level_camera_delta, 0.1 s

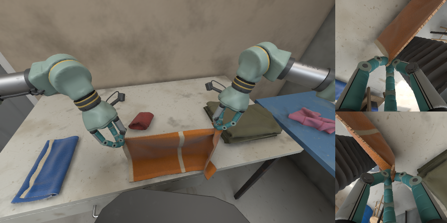R 183 383 351, -25 96 -11, 86 28 43, 2, tips 0 -5 146, 0 12 145, -9 -3 146. L -156 383 275, 32 94 -12, 95 -33 -2, 0, tips 0 3 148, 10 -9 148, -4 -5 148. Base. Head 6 42. Camera 1346, 0 67 74, 100 0 0

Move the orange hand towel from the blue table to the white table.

R493530530502497499535t500526481i475473472m535489471 L493531529496492499543t500470477i466524469m532522467 B500500500
